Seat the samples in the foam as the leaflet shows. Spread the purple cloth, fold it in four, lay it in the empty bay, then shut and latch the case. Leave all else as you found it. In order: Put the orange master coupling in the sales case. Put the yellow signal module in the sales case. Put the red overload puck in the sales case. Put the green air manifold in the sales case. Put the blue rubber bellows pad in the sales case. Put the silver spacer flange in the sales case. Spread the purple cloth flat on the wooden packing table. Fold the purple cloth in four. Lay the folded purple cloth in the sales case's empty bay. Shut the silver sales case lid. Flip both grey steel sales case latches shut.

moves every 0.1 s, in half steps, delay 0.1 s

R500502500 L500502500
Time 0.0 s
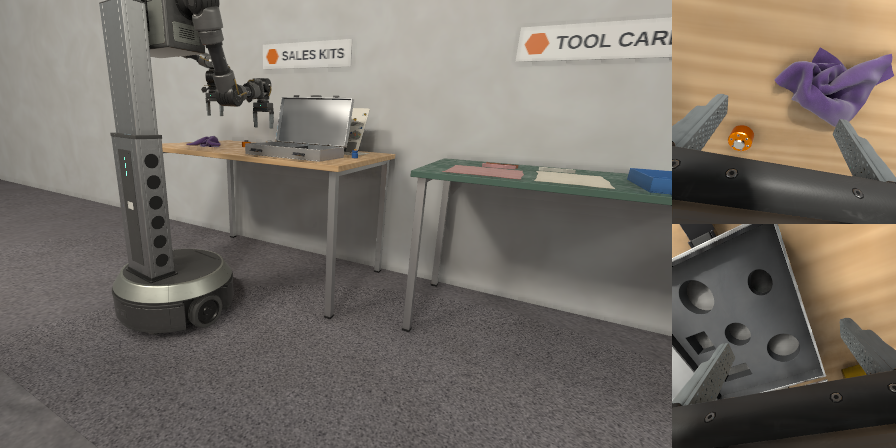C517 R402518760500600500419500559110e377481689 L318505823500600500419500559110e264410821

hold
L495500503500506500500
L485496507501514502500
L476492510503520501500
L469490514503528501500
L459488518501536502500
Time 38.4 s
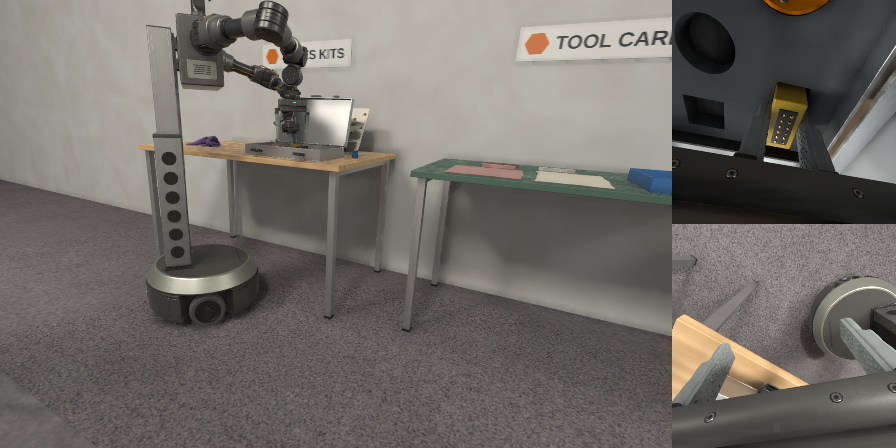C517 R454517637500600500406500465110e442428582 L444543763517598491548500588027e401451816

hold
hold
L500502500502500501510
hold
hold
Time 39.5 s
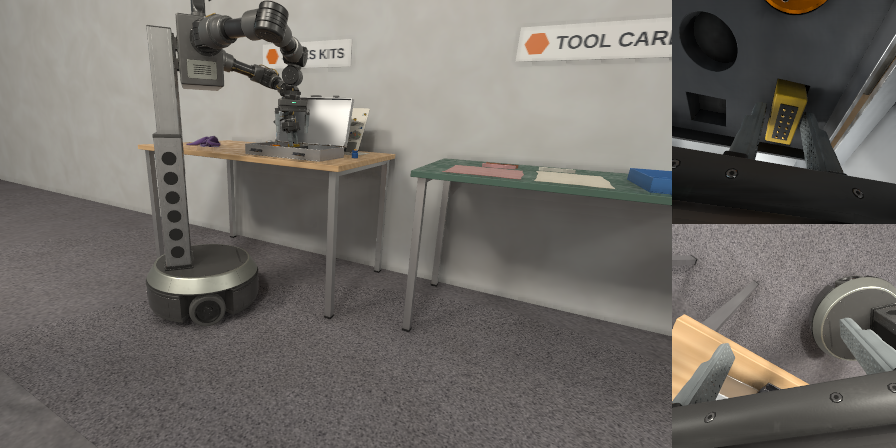C517 R454517637500600500406500465110e442428582 L444539763517598491548500588037e401450816

L478416505501496503500
L453434511504494506500e495446520
L424464517506488511500e493444519
L401488523507484514500e491454520
L391500527506482516500e489460519
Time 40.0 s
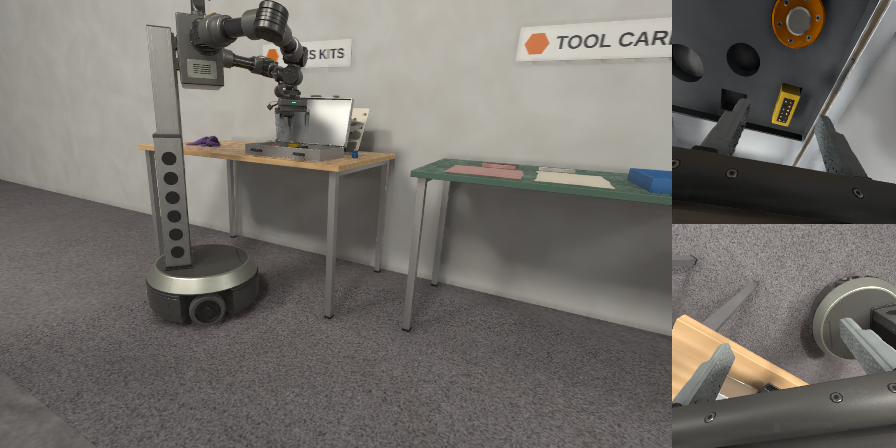C517 R454517637500600500406500465110e442427582 L432522766513599495542499591068e401435821

L386504533506480516500e485468524
L390502537504480515500e474486532
L397504547503482512500e458512549
L409504559502482510500e444512558
L425506576501480507500e428504570
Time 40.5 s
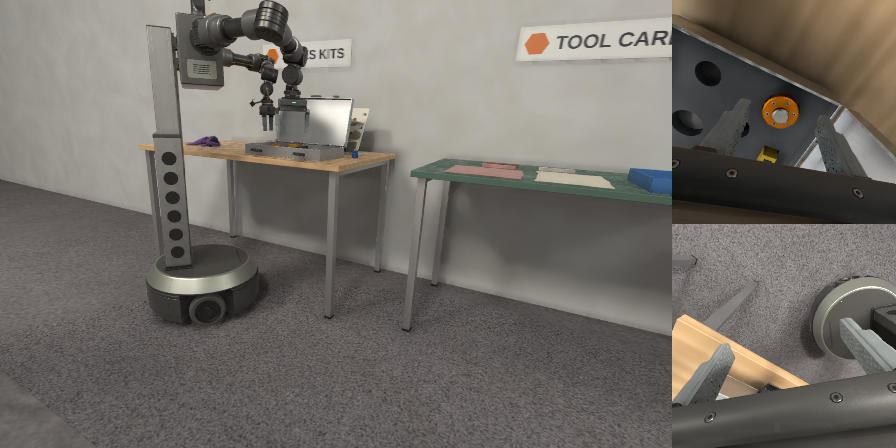C517 R454517637500600500406500465110e442427582 L404522776502600500526499597068e394431829

L453504591501480503500e411494578
L473504600499482502500e399490575
L492500602500482500500
L503502607500482500500
L511502609500480500500
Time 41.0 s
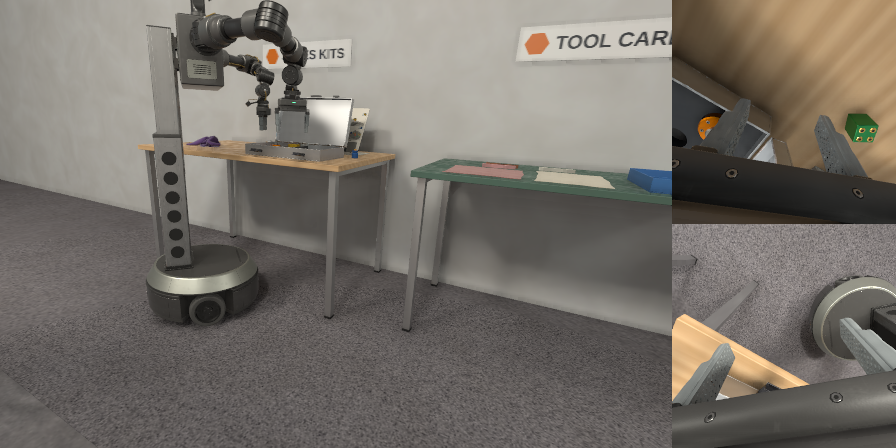C517 R454517637500600500406500465110e442427582 L395523801500600500508500600068e371430848

L515502611500480500500
L519502612502482501500
L519502612502482501500
L519502610503480499500e466490511
L519502610501480498500e475490506
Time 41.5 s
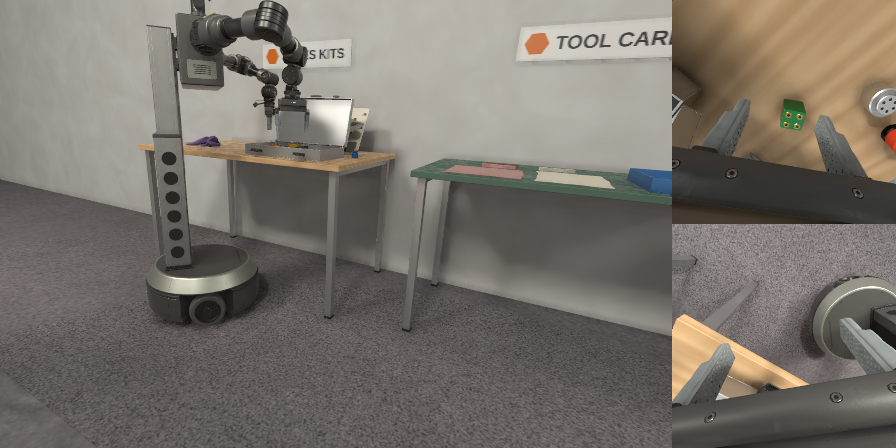C517 R454517637500600500406500465110e442427582 L399523831499600500490500600068e352429856

L519502610500482500500
L519502612502482501500
L519502612503482499500
L519502610503482499500
L519502610502480501500
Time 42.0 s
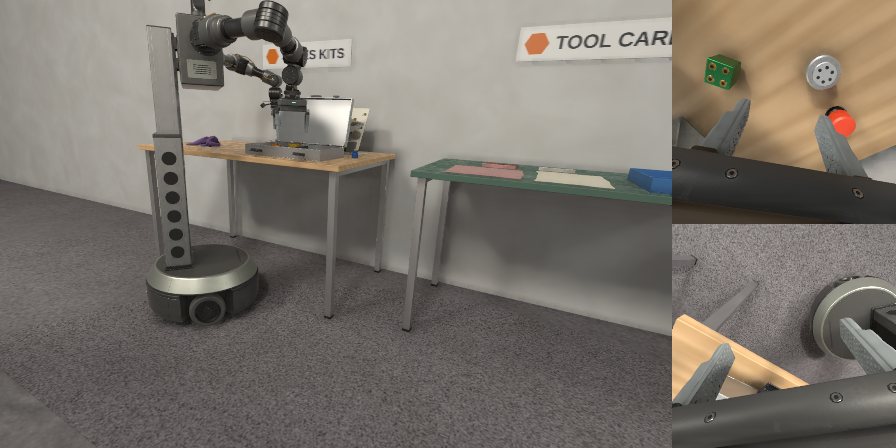C517 R454517637500600500406500465110e442427582 L404523861500600500473500596068e349428856

L517506605502482501500
L516514598502484501500
L516530576503486499500
L511554547
L504554524502496501500
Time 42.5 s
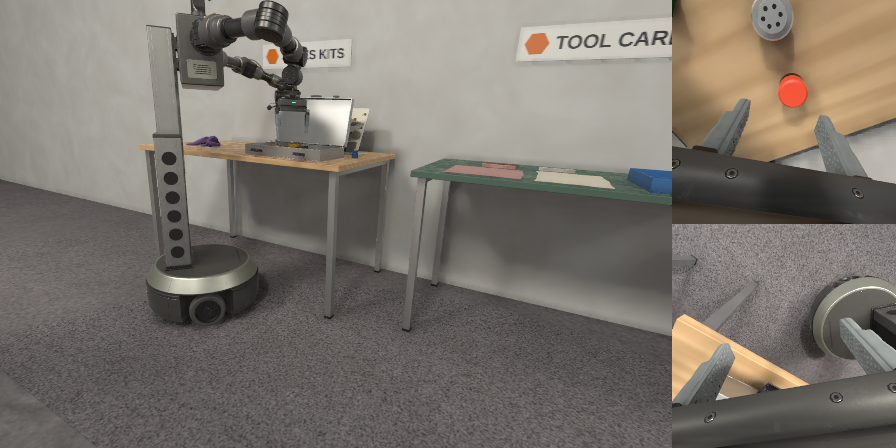C517 R454517637500600500406500465110e442427582 L409527886500600500459500591068e362433852

L503530508
hold
hold
hold
L495522497501500498500e490504507
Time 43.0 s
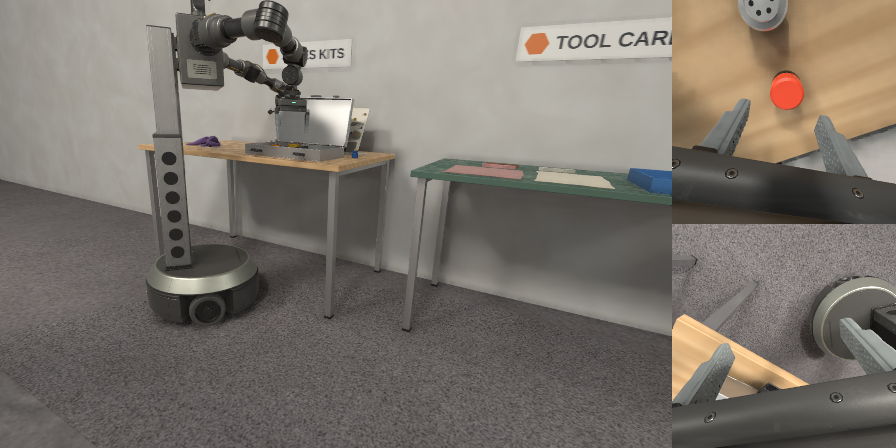C517 R454517637500600500406500465110e442427582 L409532887499600500458499591068e368439848

L490542498e487512505
L488548497
L492546498
L496544498
L498540499
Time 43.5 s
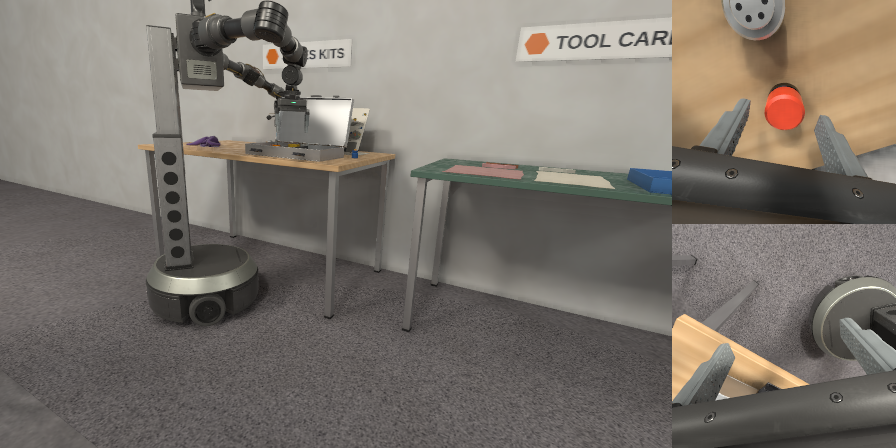C517 R454517637500600500406500465110e442428582 L407542887500600500458500591068e367443848

L500526500
hold
hold
L500502500501500498464
hold
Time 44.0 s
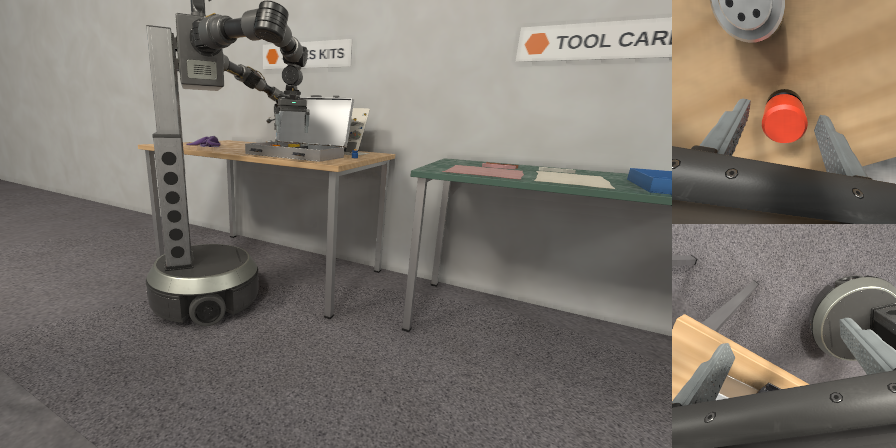C517 R454517637500600500406500465110e442428582 L407546887500600501458500591068e368448847

hold
hold
hold
hold
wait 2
L500454500
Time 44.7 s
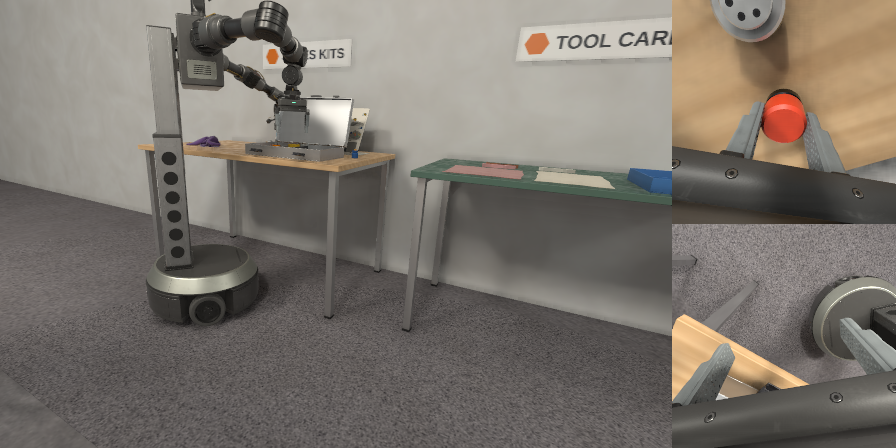C517 R454517637500600500406500465110e442428582 L407546887501600501458500591041e368447847

L499410497
L496398489498502499500
L493414472497506501500
L490438449499512502500
L486464425499516502500e446462521
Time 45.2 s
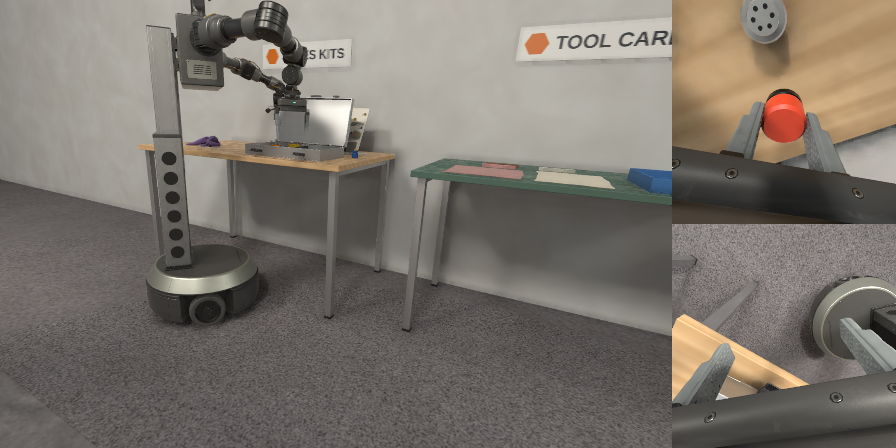C517 R454517637500600500406500465110e442428582 L406527884501600500460500592041e359434853

L482486406500520500500e444474516
L478496395498522499500e454486514
L476500390497522501500
L479502389497522501500
L479504389497524501500
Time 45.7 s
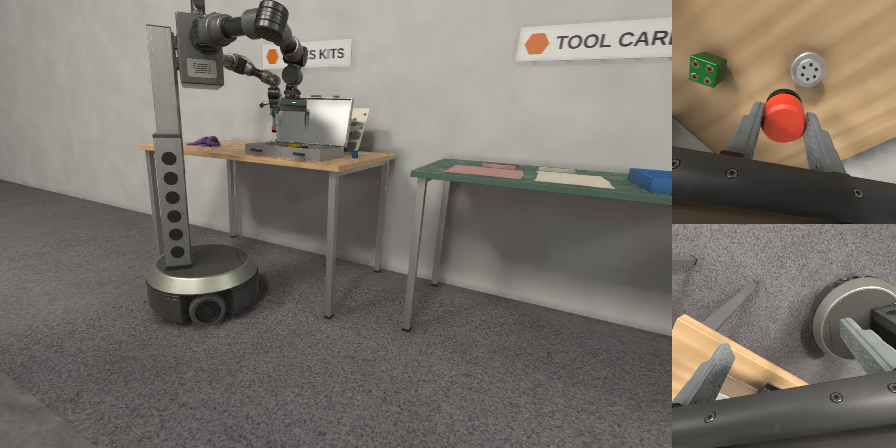C517 R454517637500600500406500465110e443427582 L401522860500600501477499597041e346428857

L479502389497524501500
L479502389499524502500e512496497
L478502386500524500500e527496495
L479502389497524501500e535500492
L481502390497522501500
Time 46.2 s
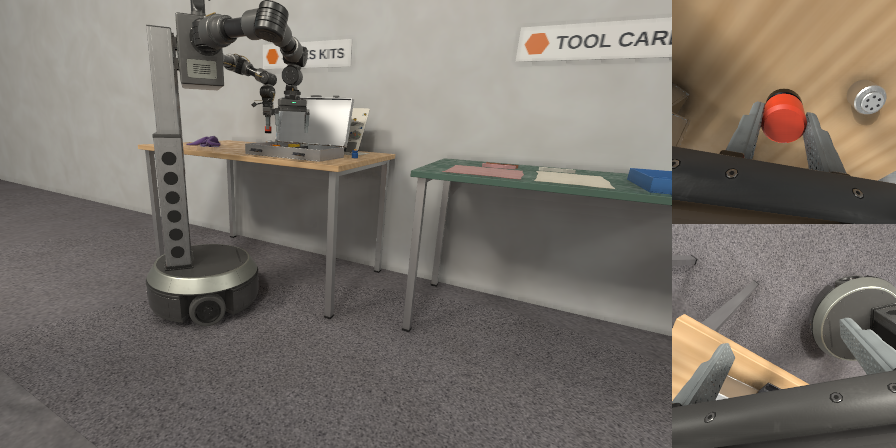C517 R454517637500600500406500465110e442427582 L395522831500600501499499600041e348428857

L482502390499522502500
L485502389499524502500
L495502392499524502500e593502461
L502502391500524500500e611488446
L512502393500524500500e618486431
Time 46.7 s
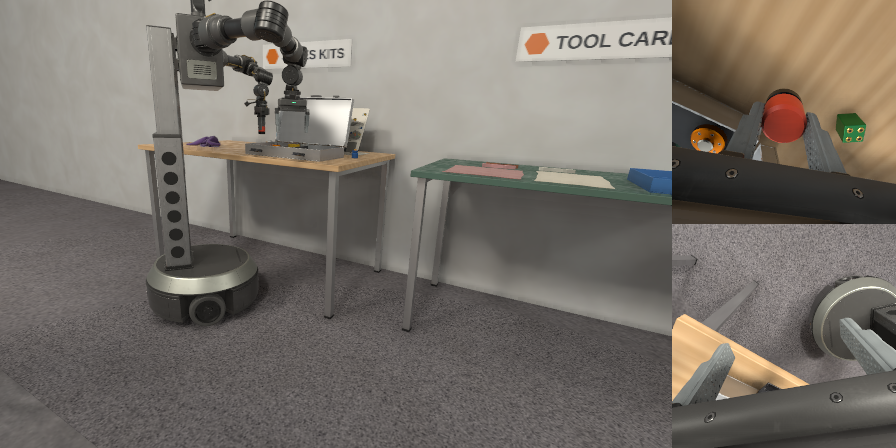C517 R454517637500600500406500465110e442428582 L391522801500600500521500598041e366430850

L524502396497522501500e606494423
L536502398499522502500e603502416
L550500406500524500500e591500412
L561502411500524500500e579496415
L570502420498522499500e564494419
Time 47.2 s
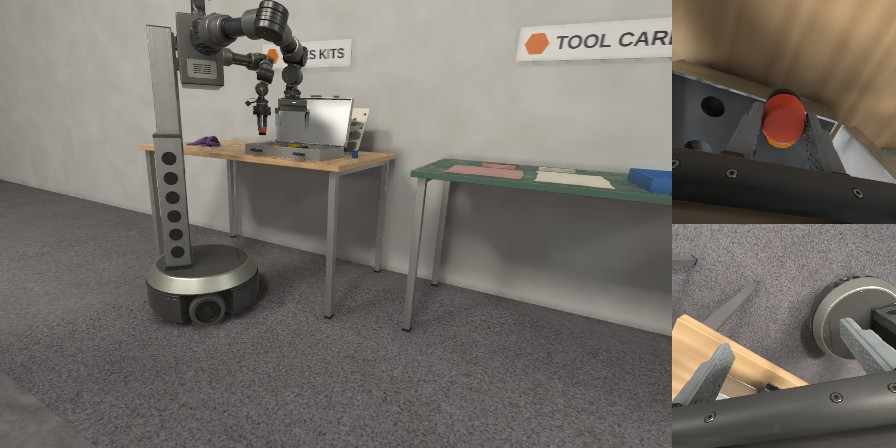C517 R454517637500600500406500465110e442427582 L399523774499600501541500591041e395429828

L580498427498522499500e552494427
L583502435500524500500e546500429
Re501500498 L576512445501520498500e536506437
Re501500498 L561526458499516497500e526516448
L538548476e515530467
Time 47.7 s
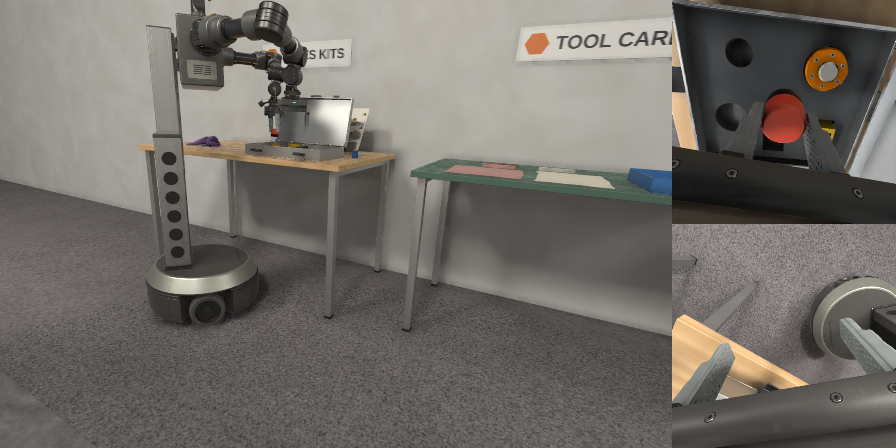C517 R454517637500600500406500465110e442428582 L419523755499600501559500581041e409429808

L516562490498504499500
L503546499
L499516502501500498500
hold
hold
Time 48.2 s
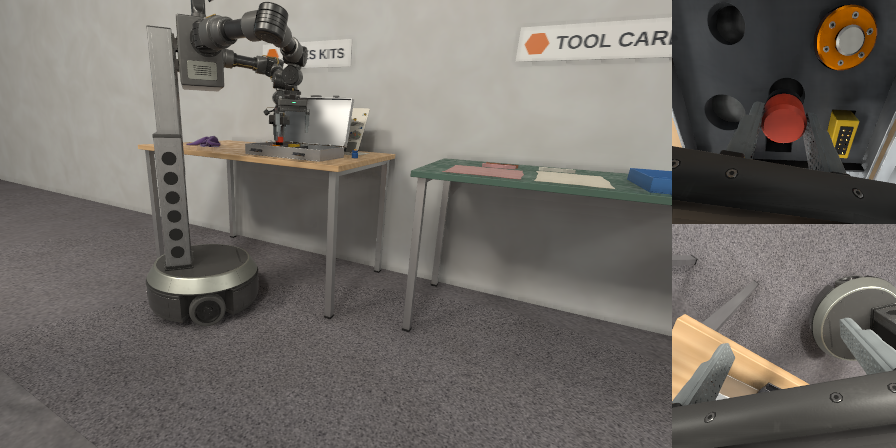C517 R454517637500600500406500465110e442428582 L425534751500600500563500578041e411436803

hold
L498506504
L497512505
L496514505
L497512503
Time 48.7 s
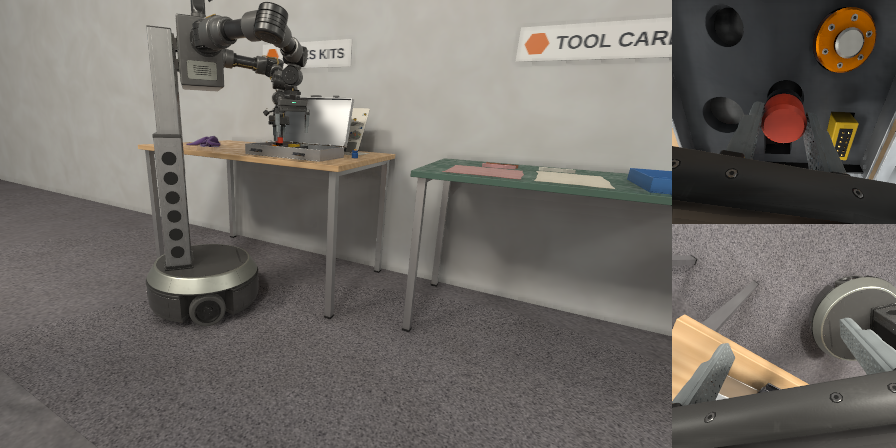C517 R454517637500600500406500465110e442428582 L424534752500600500563500578041e411437803

L499510502
L499512502
L499512502
L499512502
L500514500
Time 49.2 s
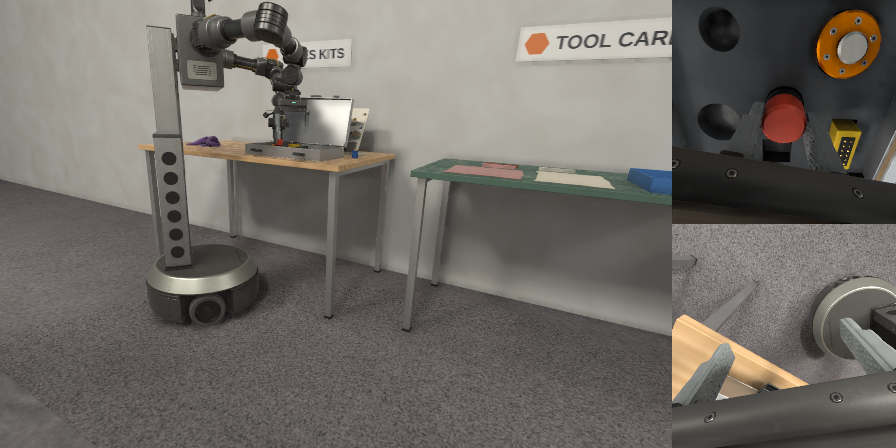C517 R454517637500600500406500465110e442428582 L424537752500600500563500578041e410439804

L498514499
L498512499
L500512500
L500512500
L499512502
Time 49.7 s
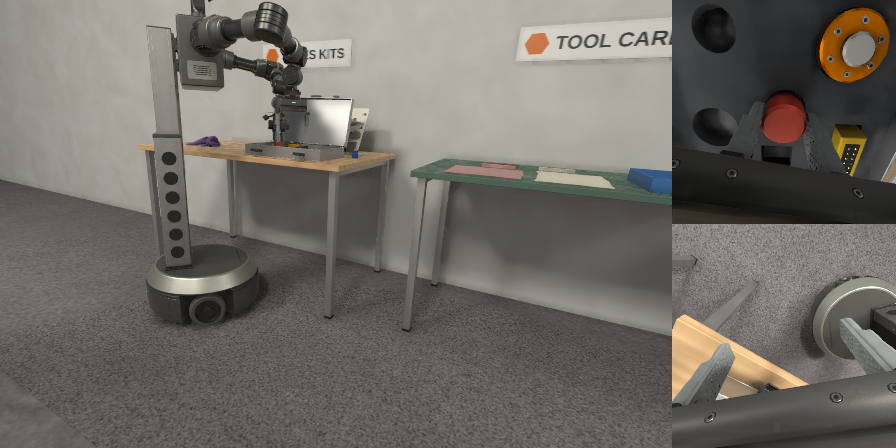C517 R454517637500600500406500465110e442428582 L424540752500600500563500578041e410442803

L499514502
L500514500
L500512500
L500512500
L500514500
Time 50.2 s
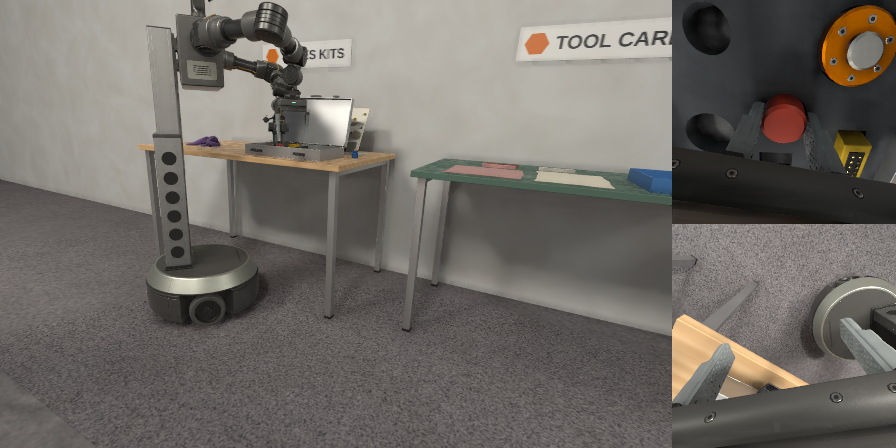C517 R454517637500600500406500465110e442428582 L424543753500600500563500578041e410444803

L500502500
hold
hold
hold
hold
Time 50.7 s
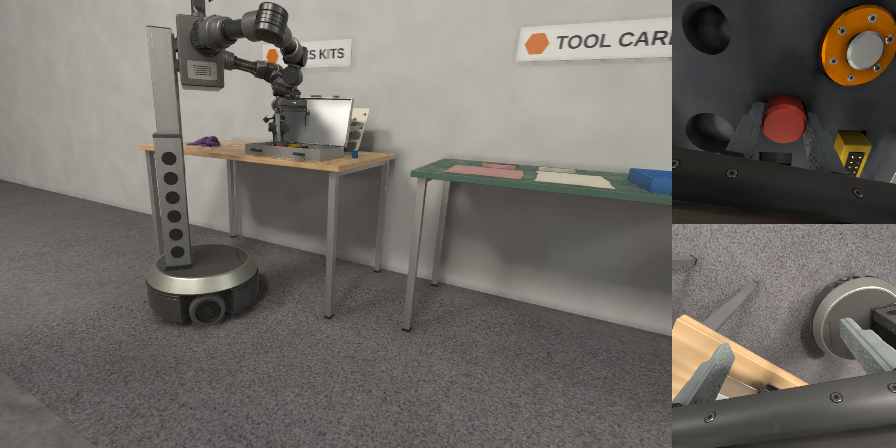C517 R454518637500600500406500465110e442428582 L424543753500600500563500578041e410444803

hold
L500502500500500500510
hold
hold
hold
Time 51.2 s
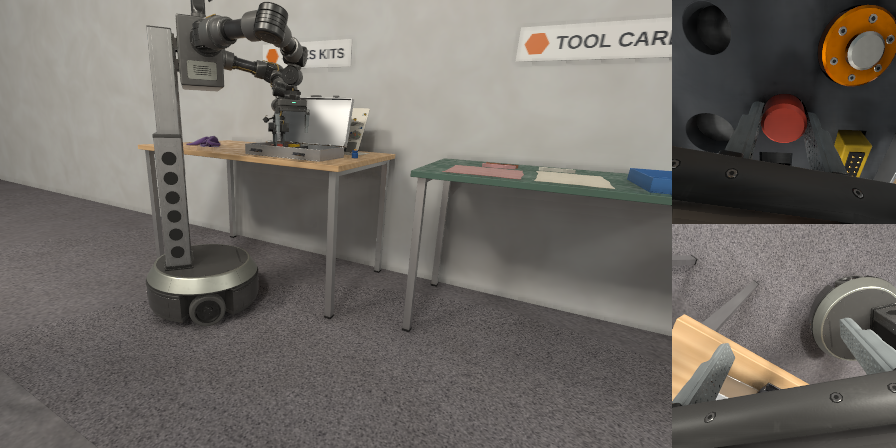C517 R454517637500600500406500465110e442428582 L424543753500600500563500578049e410444803

hold
hold
L500480500
L500442500
L494418504500500500511
L482416509500496500500
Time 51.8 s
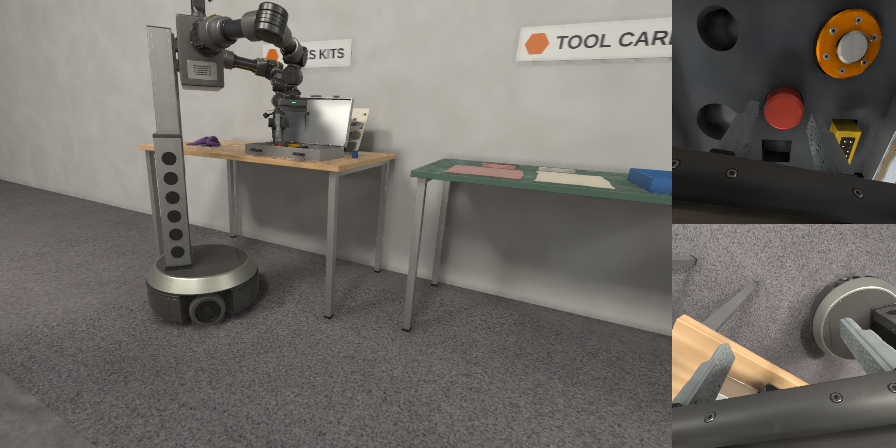C517 R454517637500600500406500465110e442428582 L424535752500600500563500578051e410440804

L460434519500490500500e488446532
L434462533499484502500e480460544
Re501498498 L417486545499482502500e475466545
Re501498498 L409498553500478500500e469476552
Re501498498 L413502559500476500500e461492559
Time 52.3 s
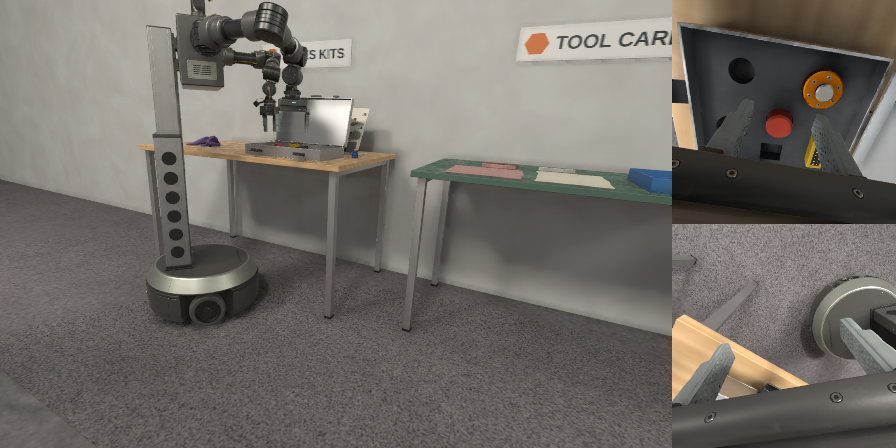C517 R454517637500600500406500465110e442428582 L409522761501600500553500585062e406427813

L424504568499476502500e447500572
L439502580499478502500
L450502589499478502500
L462502597500476500500
L474504603500476500500
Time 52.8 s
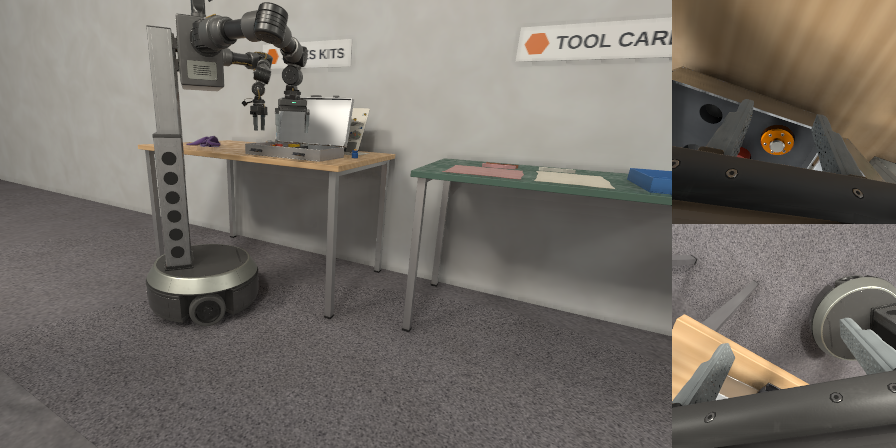C517 R454517637500600500406500465110e442429582 L392522781500600499533501594062e390427833

L486502606502478501500
L498502605502478501500
L512502598500478500500
L528502597500476500500
L543502593502476501500
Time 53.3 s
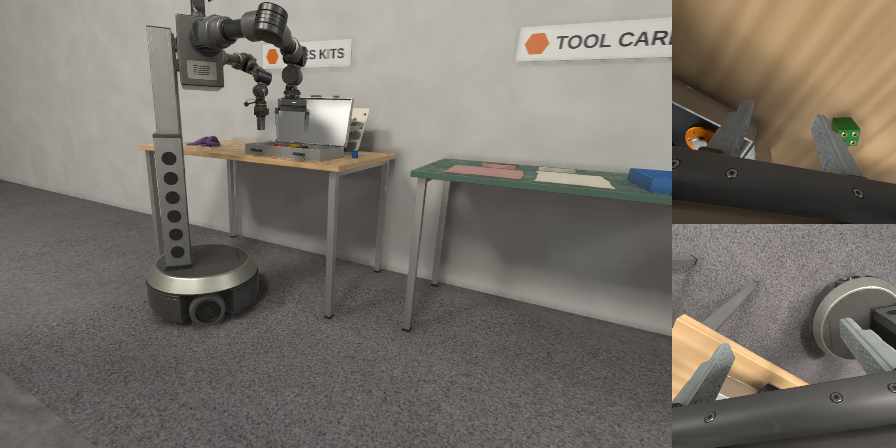C517 R454517637500600500406500465110e442429582 L391523809500600499512501599062e362426852

L557502586502478501500
L567506579500478500500
L567512570501480498500
L554530556503484499500
L532554535503490499500e528522491
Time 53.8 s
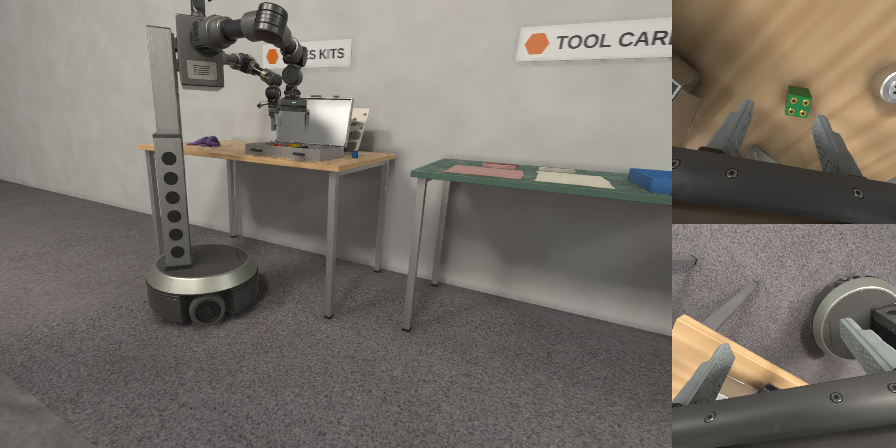C517 R454517637500600500406500465110e442429582 L407524830500600499492501600062e358426854

L517554517501494498500
L506528505
hold
L499502497
hold
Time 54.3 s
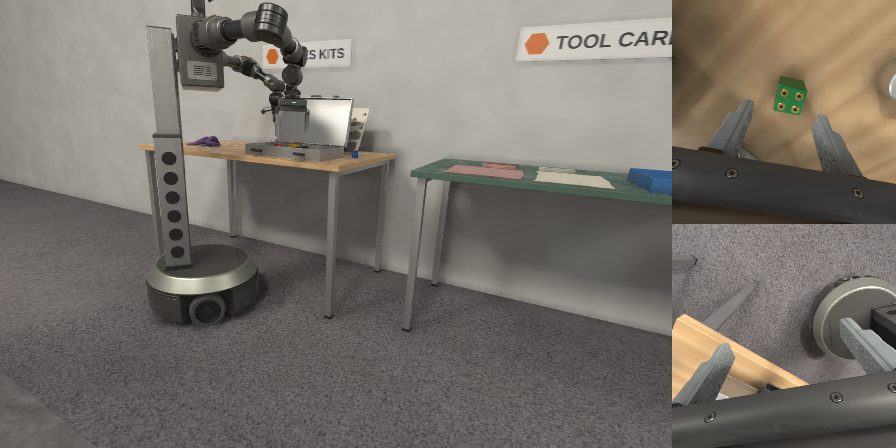C517 R454517637500600500406500465110e442429582 L410532833501600500489500599062e361430852

hold
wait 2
L500502500
hold
hold
L500522504
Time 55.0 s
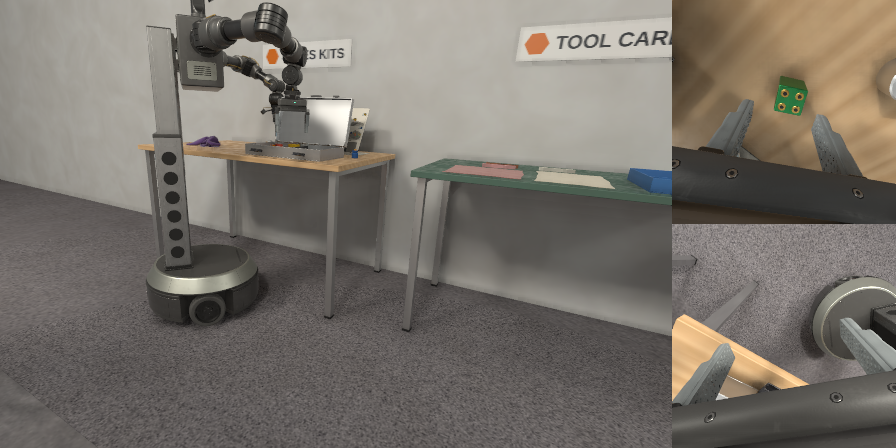C517 R454517637500600500406500465110e442429582 L410532833501600500489500599062e362431852

L498540510501500503500
L498546510
L499546506
L498544504
L499540502
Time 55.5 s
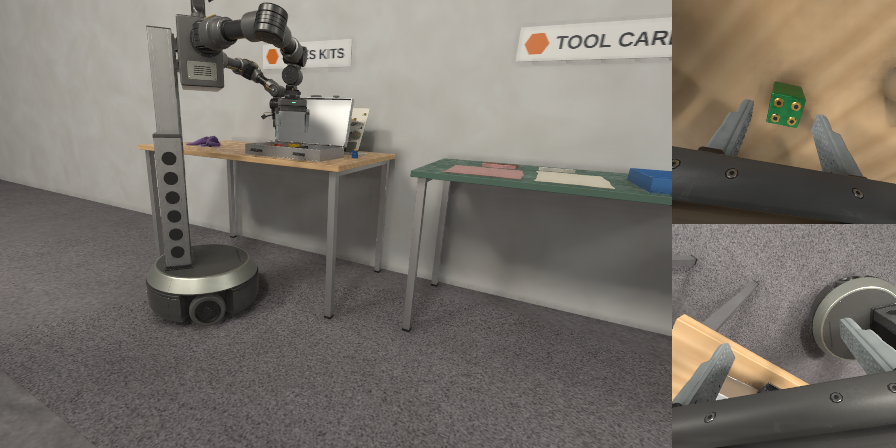C517 R454517637500600500406500465110e442429582 L410541835499600500489500599062e364436851

L500524500
L500510500
hold
L500502500500500500464
hold
hold
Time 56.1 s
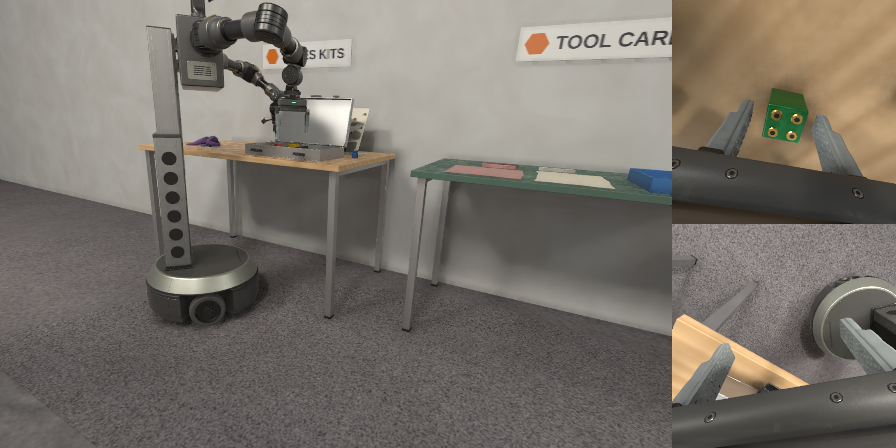C517 R454517637500600500406500465110e442429582 L410546835499600500489500599062e364439850

hold
hold
hold
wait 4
L497500501
hold
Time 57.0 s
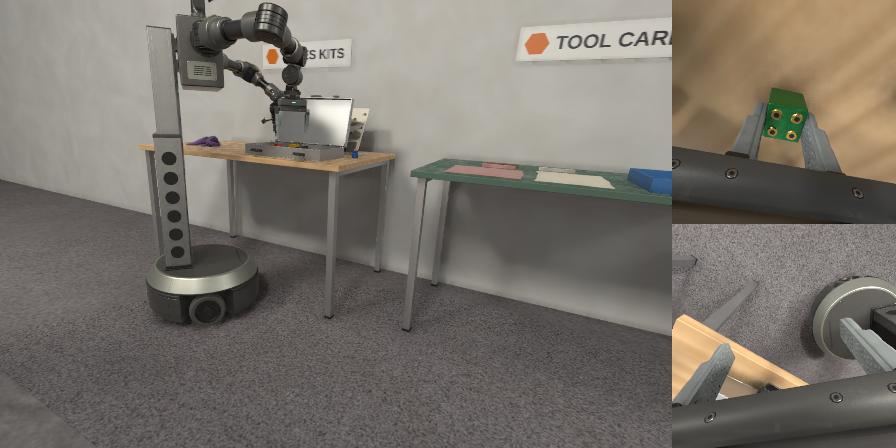C517 R454517637500600500406500465110e442429582 L410546835499600500489500599035e364439850

hold
hold
L501456498
L501412498e486440511
L496394498
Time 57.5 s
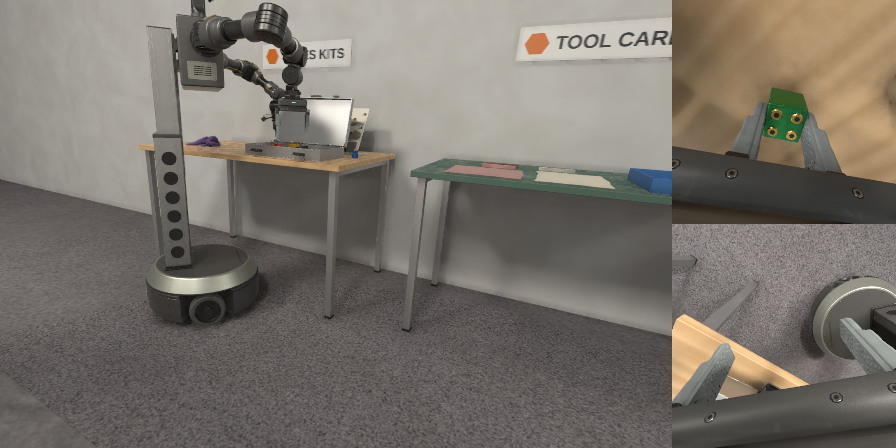C517 R454517637500600500406500465110e442429582 L410540835500600500489500599035e363437851

L484406497500502500500
L458438487500506500500
L435472474500512500500
L434492447498514499500
L447500418497516501500e497494501
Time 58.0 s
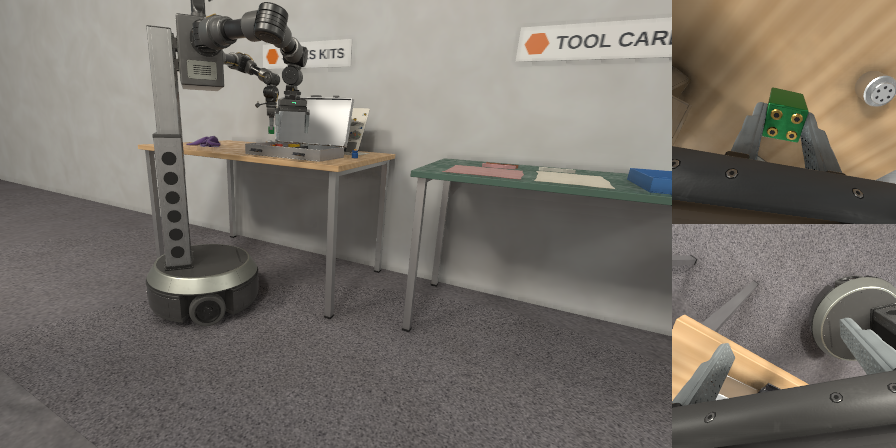C517 R454517637500600500406500465110e442429582 L400523831500600501495499600035e353426855

L467502401499516502500
L481500394501516503500
L492500388500514500500
L498502391498514499500
L502502391497516501500
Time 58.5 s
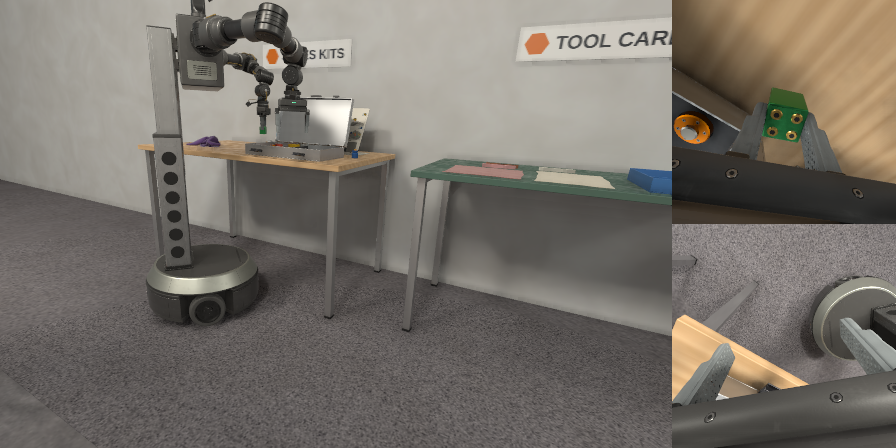C517 R454517637500600500406500465110e442429582 L393522804501600501508499600035e363426852

L509502394499516502500e609502431
L522502396500516500500e609500421
L534500399500516500500e602498413
L548500406500516500500e589498413
L560502413500516500500e573500419
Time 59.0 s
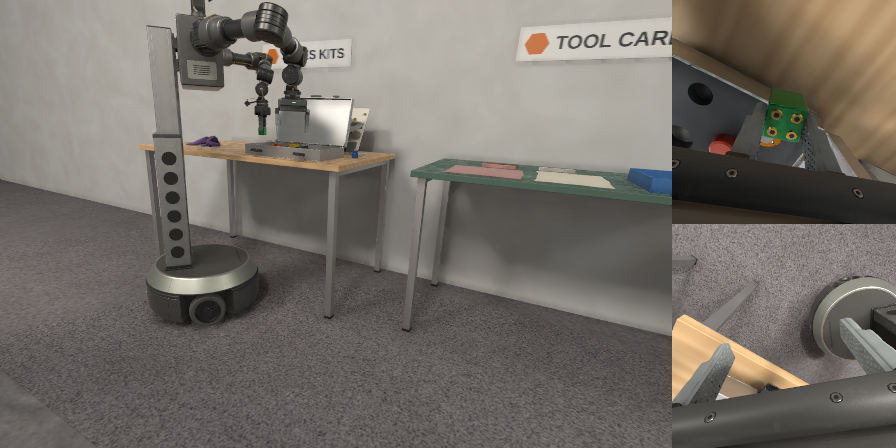C517 R454517637500600500406500465110e442429582 L399523776500600501523500597035e391427833

L572502421498514499500e561500420
L580502427498514499500e552494427
L585498431498516499500
L586500434500516500500
L589500436501516498500
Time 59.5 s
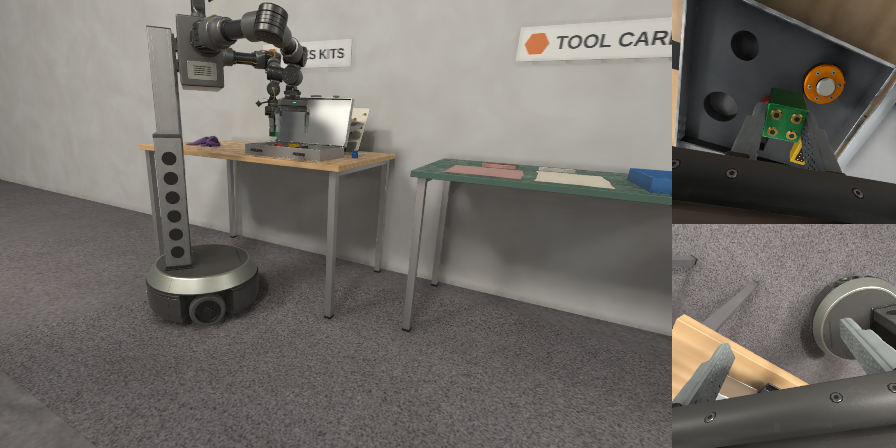C517 R454517637500600500406500465110e442429582 L419523756500600500537500593035e407427811

L588504439501516498500
L575514449499512497500
L559526459498510499500
L535548477e512526459
L515562492501502498500
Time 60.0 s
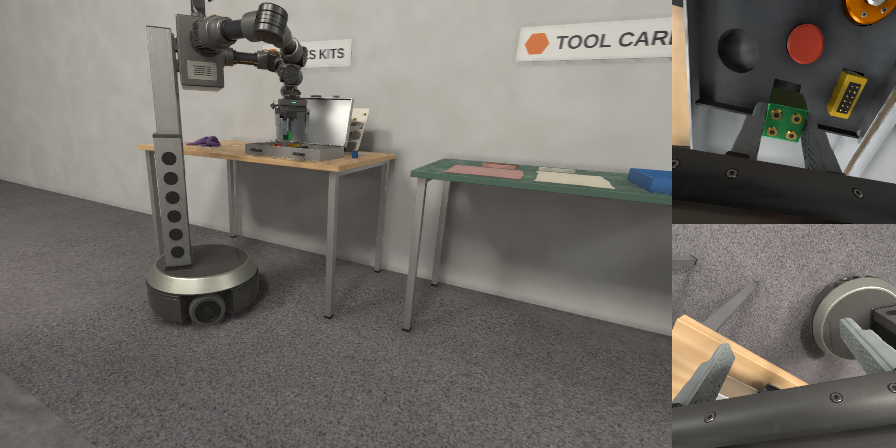C517 R454517637500600500406500465110e442429582 L439526742499600500548501588035e415430793

L503544499
hold
L499502502
hold
hold
L499506502
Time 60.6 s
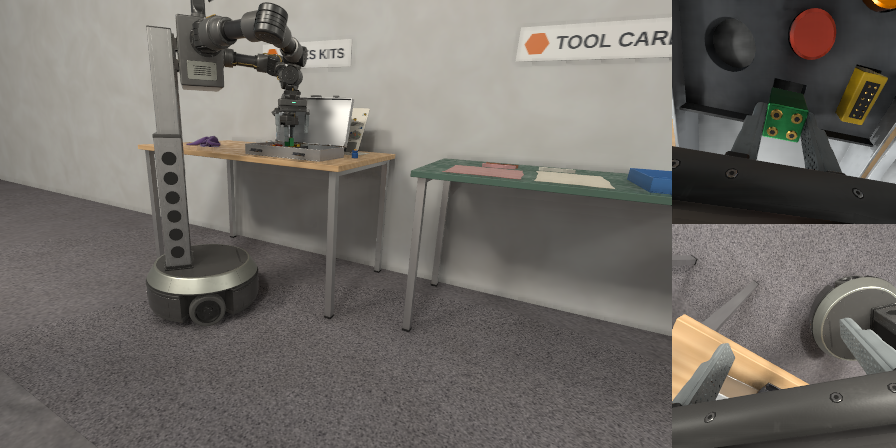C517 R454517637500600500406500465110e442429582 L439534741500600500548500588035e416435789

L497510505
L497512505
L497512503
L497512503
L498512504
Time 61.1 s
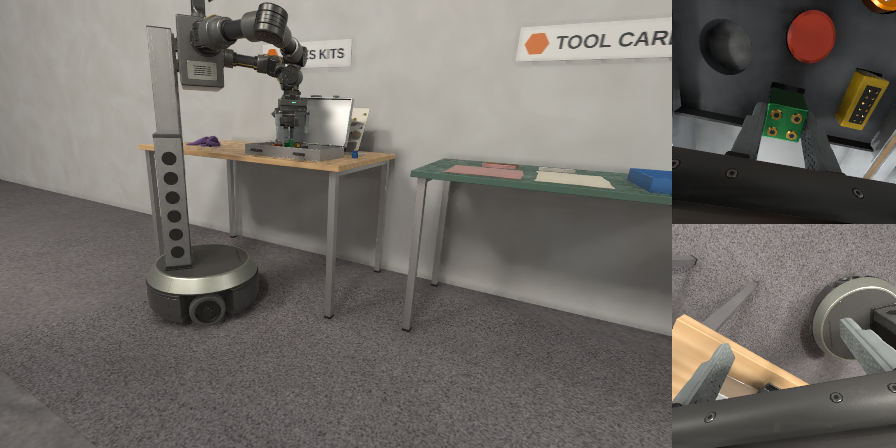C517 R454517637500600500406500465110e442429582 L439536742500600500548500588035e415437789

L499512502
L500512500
L500512500
L500514500
L500514500
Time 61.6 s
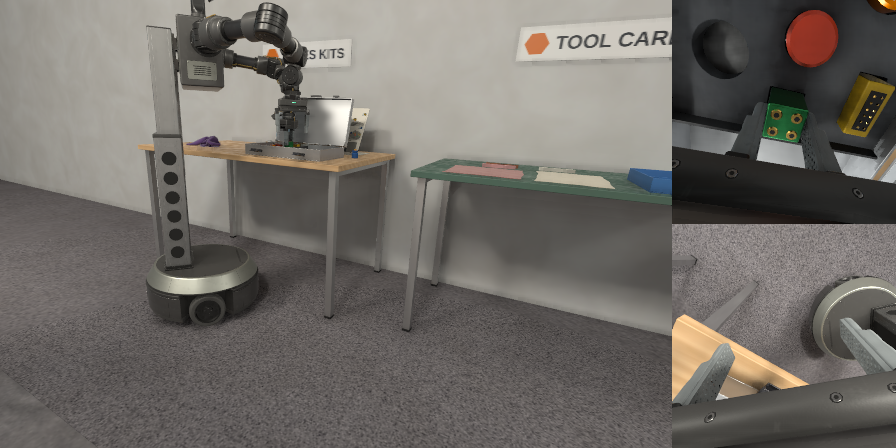C517 R454517637500600500406500465110e442429582 L439539743500600500548500588035e415439789

L500512500
L498512499
L498512499
L498512499
L500512500
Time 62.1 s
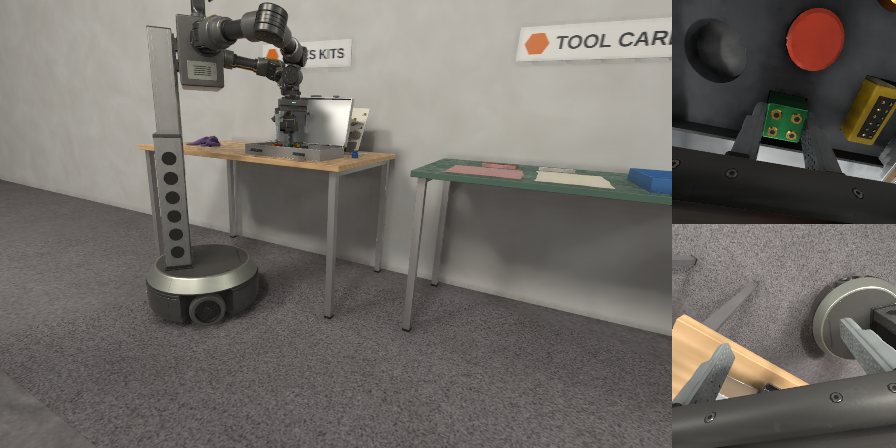C517 R454517637500600500406500465110e442429582 L439542742500600500548500588035e415441789

L500512500
L500510500
L500502500
hold
hold
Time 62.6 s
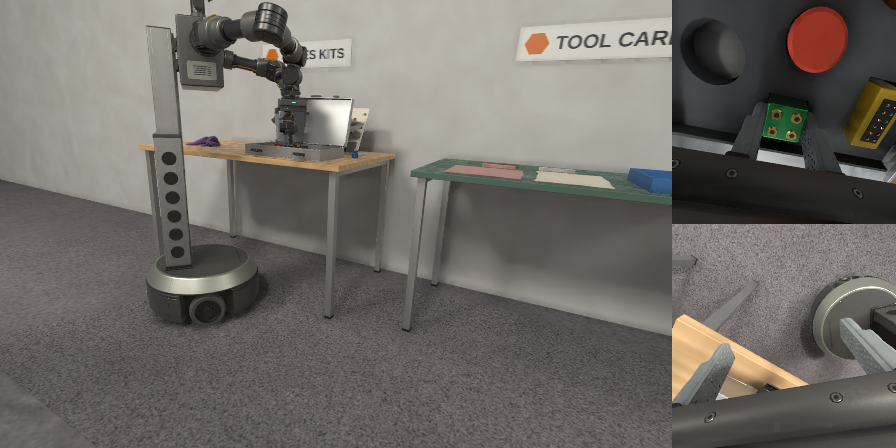C517 R454517637500600500406500465110e442429582 L439543742500600500548500588035e415442788

hold
hold
hold
L499502502500500500510
hold
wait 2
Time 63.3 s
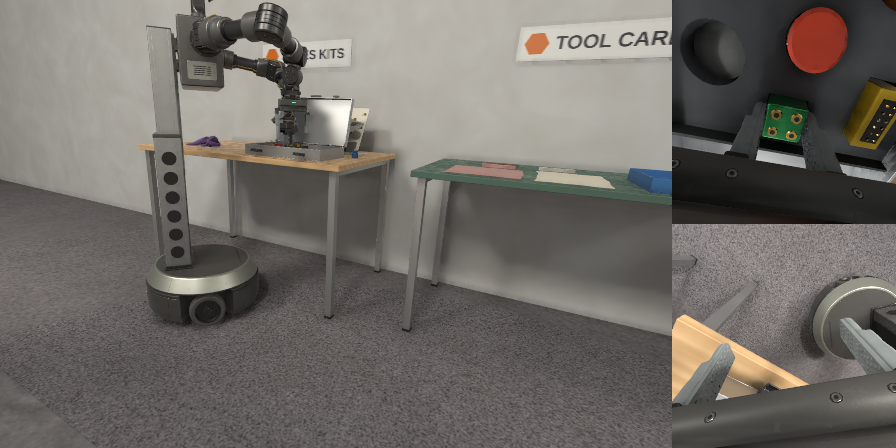C517 R454517637500600500406500465110e442429582 L439543742500600500548500588043e415442789

L500502500
hold
L500488500
L500456500
L499428502
L493418506
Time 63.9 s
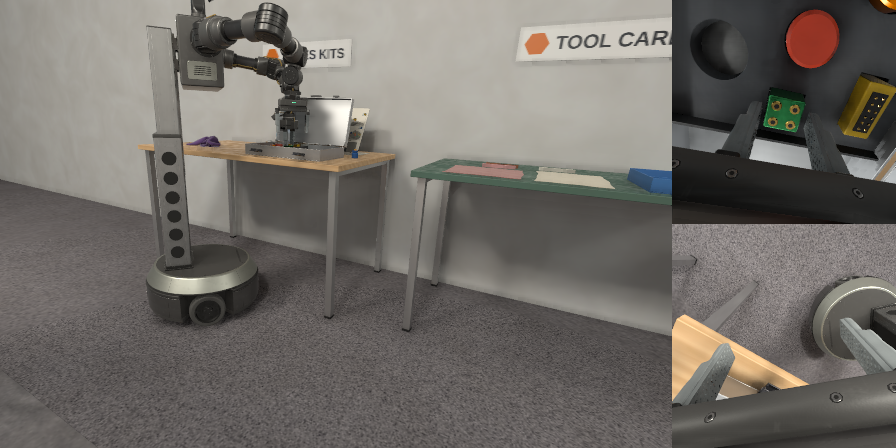C517 R454517637500600500406500465110e442429582 L439537743500600500548500588045e415440789

R507502490500500500460 L480428515
R525504465500502500460 L462450531
R539508443500504500460e472486470 L446470545e479468561
R545508437500506500466 L432488557e472480566
R546508438 L425498562e467488571
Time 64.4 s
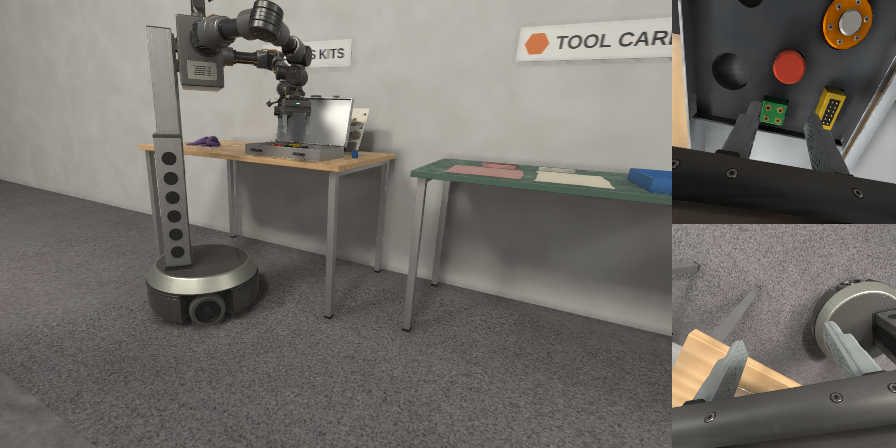C517 R460518628500600500406500467073e439428578 L430522750501600500548500588045e412428800

R545508437500504500500 L421502565
R547508436498504499500 L423500566
R546510435498506499500 L422502563
R547508436 L422500563
R548508434501504498500 L421500565
